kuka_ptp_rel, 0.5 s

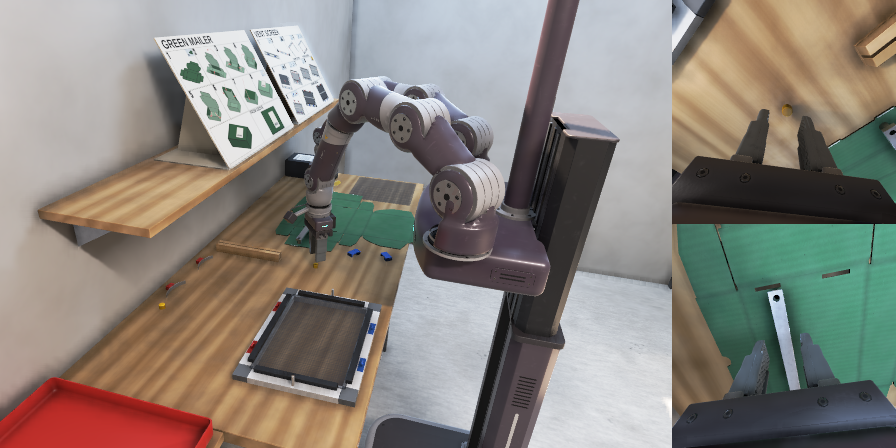R joints 30 65 12 59 0 43 -121, 512 -452 59, 1 0 -100, -100 0 -1, 40. L joints -37 55 17 82 0 27 -106, 417 -80 48, 0 0 -100, 61 -79 0, 37. Torso joints 825. Base. Camera 109 981 681, 21 -87 -44, -97 -26 4

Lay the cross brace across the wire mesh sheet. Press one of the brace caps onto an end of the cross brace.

R: PTP_REL {A1 -0.33, A2 3.97, A3 0.41, A4 -2.27, A5 0.01, A6 -2.08, A7 0.31}
L: PTP_REL {A1 0.14, A2 4.16, A3 0.18, A4 -3.15, A5 0.00, A6 -1.17, A7 -0.14}
